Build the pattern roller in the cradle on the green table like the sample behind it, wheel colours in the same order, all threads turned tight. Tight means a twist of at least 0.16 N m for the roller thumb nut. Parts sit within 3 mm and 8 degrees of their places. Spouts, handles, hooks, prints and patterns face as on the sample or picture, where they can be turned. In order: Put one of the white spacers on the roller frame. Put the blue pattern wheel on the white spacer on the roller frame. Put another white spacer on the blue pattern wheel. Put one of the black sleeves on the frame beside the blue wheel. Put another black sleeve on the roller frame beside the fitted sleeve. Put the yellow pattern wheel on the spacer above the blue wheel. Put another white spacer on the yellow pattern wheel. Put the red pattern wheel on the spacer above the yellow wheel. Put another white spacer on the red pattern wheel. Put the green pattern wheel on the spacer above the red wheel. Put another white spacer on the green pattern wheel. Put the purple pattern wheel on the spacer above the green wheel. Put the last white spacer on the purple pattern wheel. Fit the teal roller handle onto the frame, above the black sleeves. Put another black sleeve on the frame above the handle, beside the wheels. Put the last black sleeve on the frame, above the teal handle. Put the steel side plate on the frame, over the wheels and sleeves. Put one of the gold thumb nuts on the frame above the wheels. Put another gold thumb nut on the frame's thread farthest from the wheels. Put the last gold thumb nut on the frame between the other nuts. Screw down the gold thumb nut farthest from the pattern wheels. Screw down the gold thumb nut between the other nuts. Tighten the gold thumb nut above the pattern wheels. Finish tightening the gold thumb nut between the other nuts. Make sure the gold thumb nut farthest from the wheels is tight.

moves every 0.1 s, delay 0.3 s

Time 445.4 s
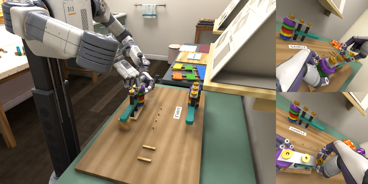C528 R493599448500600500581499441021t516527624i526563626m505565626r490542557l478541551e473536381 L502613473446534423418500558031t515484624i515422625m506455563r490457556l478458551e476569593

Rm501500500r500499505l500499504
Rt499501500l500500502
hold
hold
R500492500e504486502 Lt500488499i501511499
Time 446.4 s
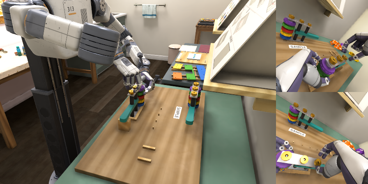C528 R493595447501600500581499441029t515524625i524569625m506569626r490540566l479539559e475531382 L502613473446534423418500558033t516486625i515421626m506455563r490457556l478458551e476569593

R514484461 L504496505t500508500i500493500m500502507r500501504l501502505
R516487456 L509493512t500503500m500501507r501503504
R515492458 L515488521m500500505r500502504l500500502
R513496464 L519484527t500499500m500499504r500501505l500499503e496487514
R510502474 L521483528e492490513
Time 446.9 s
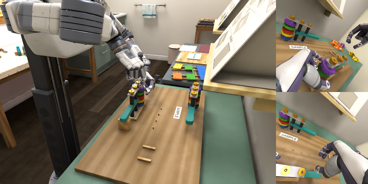C528 R498584434500600500581500441029t515524625i524569625m506569626r490540566l479539559e468516372 L503613474446534423418500558050t515497625i515409626m506457569r490458561l479461555e476568593

R507505483 L519484527l500500503e493490511
R503505491500501500500 L516487522
L511492515
L506496508l501500501
R500500500 Le497502500
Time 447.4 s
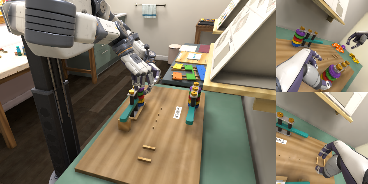C528 R503584420500600500581500441029t515524625i524569625m506569626r490540566l479539559e455514359 L512605487446535423418500558049t515497625i515410626m506456574r490460566l478460559e473562600

hold
hold
hold
hold
hold
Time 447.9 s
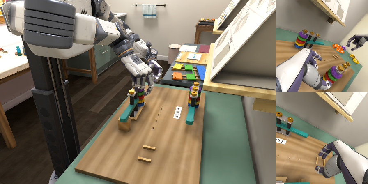C528 R503584419500600500580500440029t515524625i524569625m506569626r490540566l479539559e455514359 L514603490446534423418500558049t515497625i515410626m506456574r490460566l479461560e472560601

hold
hold
hold
hold
hold
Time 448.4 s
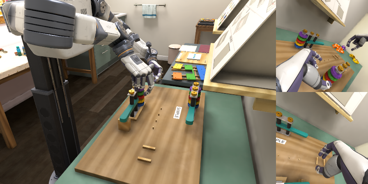C528 R503584419500600500580500440029t515524625i524569625m506569626r490540566l479539559e455514359 L514603490446534423418500558049t515497625i515410626m506456574r490460566l479461560e472561601

hold
hold
hold
hold
hold
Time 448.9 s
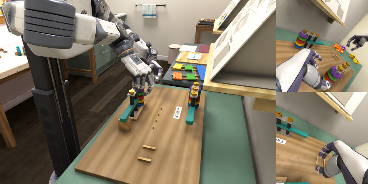C528 R503584419500600500580500440029t515524625i524569625m506569626r490540566l479539559e455514359 L514603490446534423418500558049t515497625i515410626m506456574r490460566l479461560e472561601

done
